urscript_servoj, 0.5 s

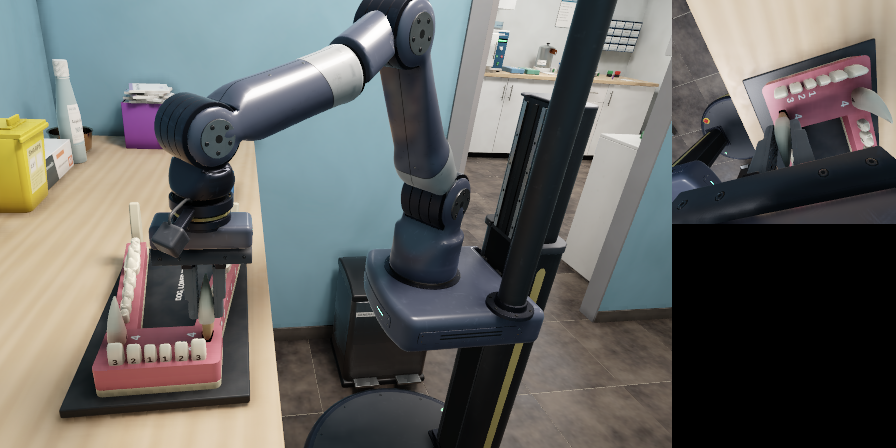R joints -35 39 64 0 77 126, 492 304 103, 0 0 -100, 100 -1 0, 18. Torso joints 500. Base. Camera 457 803 453, -22 -88 -42, -98 20 8
servoj([-0.6129, 0.6833, 1.1162, -0.0031, 1.3418, 2.1987])
rq_move(213)
set_torso([0.500])
set_base([0.000, 0.000, 0.0000])

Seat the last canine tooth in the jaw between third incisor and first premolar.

servoj([-0.6131, 0.6953, 1.1333, -0.0030, 1.3125, 2.1990])
rq_move(254)
